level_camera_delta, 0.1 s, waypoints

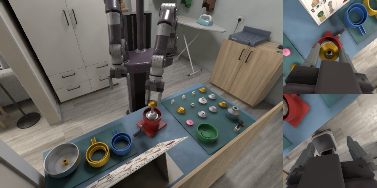R -138 530 705, 1 99 -14, -100 0 -8, 94. L 54 539 566, -12 91 -40, -96 0 29, 56. Base. Camera 740, -1 64 77, 100 1 0

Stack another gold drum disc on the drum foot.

R500500500501500500500 L500508500500500500497 B500500500
